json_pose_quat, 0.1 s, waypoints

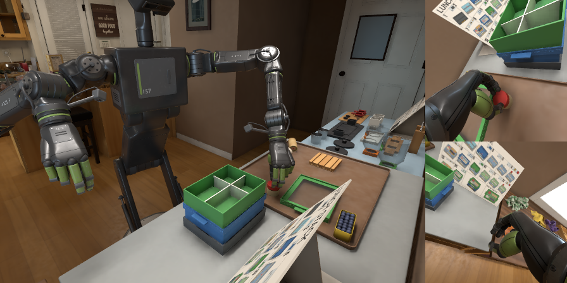R 440 -352 216, -6 1 -100, 100 1 -6, 16, tips 15 31 124, 24 62 125, 6 63 125, -10 40 66, -21 39 60. L 542 207 57, 0 0 -100, -83 56 0, 25, tips 14 -25 123, 23 -67 124, 6 -64 123, -10 -43 57, -22 -41 52. Base. Camera 966 -382 512, -73 55 -40, 60 80 0
{"right": {"position": [0.440, -0.352, 0.216], "rotation": [0.022, -0.704, -0.710, 0.017], "gripper": 0.016, "thumb": [0.015, 0.031, 0.124], "index": [0.024, 0.062, 0.125], "middle": [0.006, 0.063, 0.125], "ring": [-0.010, 0.040, 0.066], "little": [-0.021, 0.039, 0.060]}, "left": {"position": [0.542, 0.207, 0.057], "rotation": [0.001, -0.471, 0.882, -0.002], "gripper": 0.025, "thumb": [0.014, -0.025, 0.123], "index": [0.023, -0.067, 0.124], "middle": [0.006, -0.064, 0.123], "ring": [-0.010, -0.043, 0.057], "little": [-0.022, -0.041, 0.052]}, "base": [0.000, 0.000, 0.000]}

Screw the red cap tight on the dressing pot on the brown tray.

{"right": {"position": [0.442, -0.352, 0.215], "rotation": [0.018, -0.704, -0.710, 0.019], "gripper": 0.017, "index": [0.023, 0.063, 0.125], "little": [-0.021, 0.039, 0.059]}, "left": {"position": [0.539, 0.211, 0.045], "rotation": [-0.003, -0.470, 0.883, 0.006], "gripper": 0.024, "thumb": [0.016, -0.028, 0.123], "index": [0.023, -0.066, 0.125], "middle": [0.006, -0.068, 0.125], "ring": [-0.010, -0.042, 0.058], "little": [-0.021, -0.041, 0.052]}}
